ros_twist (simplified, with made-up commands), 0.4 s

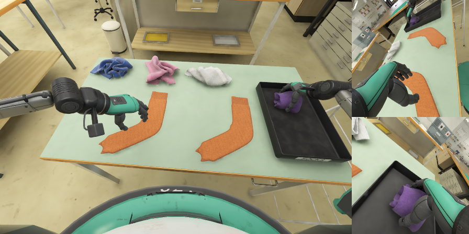R 536 -519 828, 2 0 -100, 99 -13 2, 88, tips 15 -5 124, 21 98 125, 4 98 125, -13 99 122, -28 99 105. L 352 143 931, 0 0 -100, -57 82 1, 54, tips 15 -12 124, 21 -81 126, 4 -81 125, -12 -81 121, -28 -83 109. Base. Head 0 54. Camera 93 0 1370, 54 0 -84, 0 -100 0

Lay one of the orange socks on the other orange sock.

right_twist: {linear: {x: 0.000, y: 0.001, z: 0.084}, angular: {x: 0.00, y: 0.00, z: 0.00}}
right_gripper: {position: 0.088}
right_thumb: {thumb_x: 0.000, thumb_y: 0.000, thumb_z: 0.000}
right_index: {index_x: 0.000, index_y: 0.000, index_z: 0.000}
right_middle: {middle_x: 0.000, middle_y: 0.000, middle_z: 0.000}
right_ring: {ring_x: 0.000, ring_y: 0.000, ring_z: 0.000}
right_little: {little_x: 0.000, little_y: 0.000, little_z: 0.000}
left_twist: {linear: {x: 0.000, y: 0.000, z: 0.000}, angular: {x: 0.00, y: 0.00, z: 0.00}}
left_gripper: {position: 0.053}
left_thumb: {thumb_x: 0.000, thumb_y: 0.000, thumb_z: 0.000}
left_index: {index_x: 0.000, index_y: 0.000, index_z: 0.000}
left_middle: {middle_x: 0.000, middle_y: 0.000, middle_z: 0.000}
left_ring: {ring_x: 0.000, ring_y: 0.000, ring_z: 0.000}
left_little: {little_x: 0.000, little_y: 0.000, little_z: 0.000}
cmd_vel: {linear: {x: 0.000, y: 0.000}, angular: {z: 0.000}}
head: {pan: 0.00, tilt: 0.00}
